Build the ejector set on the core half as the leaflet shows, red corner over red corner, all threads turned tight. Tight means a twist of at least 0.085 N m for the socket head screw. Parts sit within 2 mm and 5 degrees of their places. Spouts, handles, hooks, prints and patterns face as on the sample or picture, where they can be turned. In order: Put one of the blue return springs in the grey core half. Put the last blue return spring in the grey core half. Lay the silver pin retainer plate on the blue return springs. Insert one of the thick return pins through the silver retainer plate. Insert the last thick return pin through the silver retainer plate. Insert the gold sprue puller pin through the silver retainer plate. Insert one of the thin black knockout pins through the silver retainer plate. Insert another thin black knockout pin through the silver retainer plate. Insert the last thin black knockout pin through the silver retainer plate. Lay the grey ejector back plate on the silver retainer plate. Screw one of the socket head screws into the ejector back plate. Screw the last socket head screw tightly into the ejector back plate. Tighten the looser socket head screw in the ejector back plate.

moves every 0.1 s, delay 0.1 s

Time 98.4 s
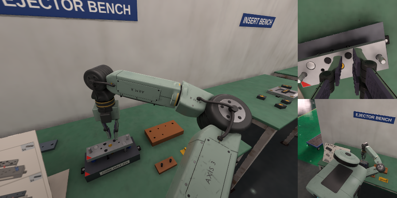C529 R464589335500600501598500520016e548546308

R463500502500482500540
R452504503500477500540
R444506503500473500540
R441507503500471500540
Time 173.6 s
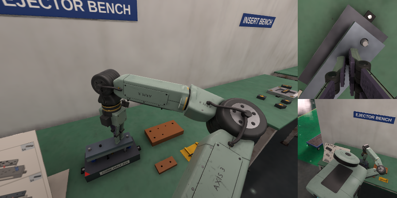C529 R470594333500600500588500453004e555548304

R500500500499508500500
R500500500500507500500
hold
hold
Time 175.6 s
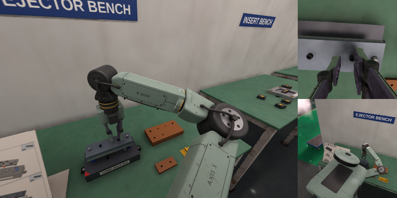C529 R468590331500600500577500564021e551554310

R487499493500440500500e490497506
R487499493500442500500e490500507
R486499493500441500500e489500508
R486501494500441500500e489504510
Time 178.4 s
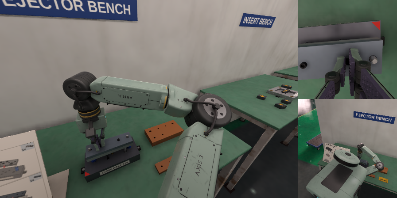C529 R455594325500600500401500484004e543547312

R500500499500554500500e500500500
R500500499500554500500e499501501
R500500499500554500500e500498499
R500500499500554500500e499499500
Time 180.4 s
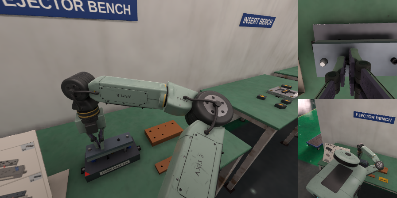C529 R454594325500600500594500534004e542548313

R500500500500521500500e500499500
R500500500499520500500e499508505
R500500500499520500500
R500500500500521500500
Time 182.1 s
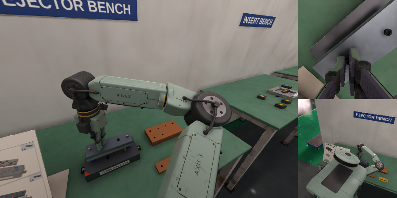C529 R454593325500600500596500473004e542548313

hold
R500500500500500500515
hold
hold
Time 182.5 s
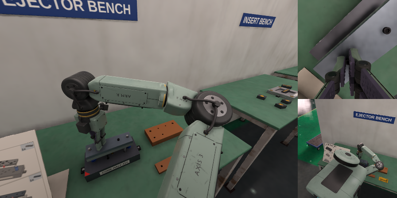C529 R454593325500600500596500471005e542548313

hold
hold
hold
hold
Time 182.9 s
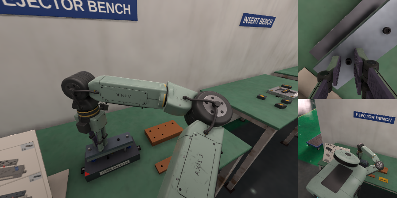C529 R454593325500600500596500471021e542548313

hold
R500496500
R500490500
R500484500
R501481499
R502479497502500501500
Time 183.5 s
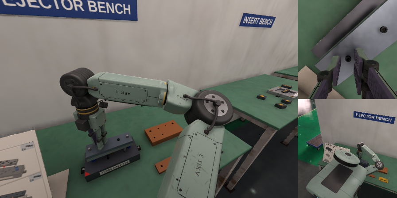C529 R454589325500600500596500471021e542545312

R504478493505500503539
R507478487509500505500
R510478481512500506500
R513476477515500508500
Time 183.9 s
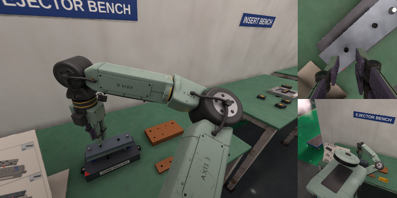C529 R456580321495599509595508471033e548542306

R513476476516500509500
R513478478515500508500
R511481481512500507500
R507486486508500505500
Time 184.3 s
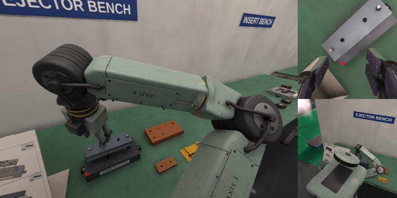C529 R461571313485595529594523474060e556541298

R504491491505500503500
R502496496
hold
hold
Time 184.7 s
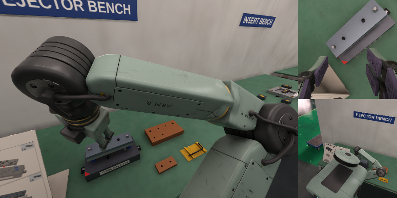C529 R463567308480591537592530476060e560542294

R500500500500500500500
R500500500
hold
hold
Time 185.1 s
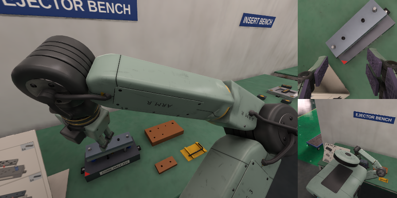C529 R463567308480591537592530476060e560542294

hold
hold
hold
hold
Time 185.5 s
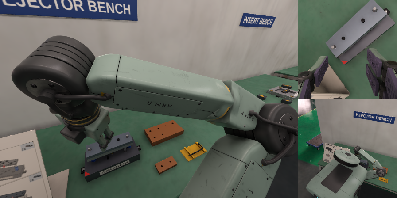C529 R463567308480591537592530476060e560542294

hold
hold
hold
hold
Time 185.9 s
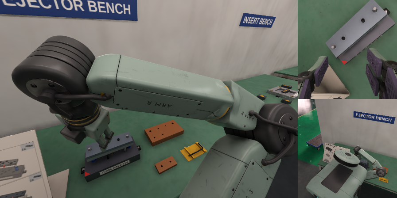C529 R463567308480591537592530476060e560542294

done
